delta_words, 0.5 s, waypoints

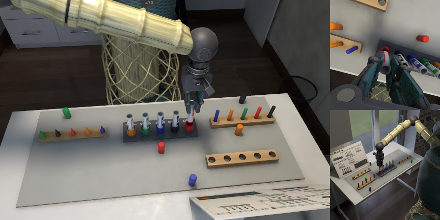R 104 629 570, 0 100 0, -99 0 -12, 17. Camera 781, 2 76 65, 100 -2 0

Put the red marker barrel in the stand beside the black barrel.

R down 34 close 7
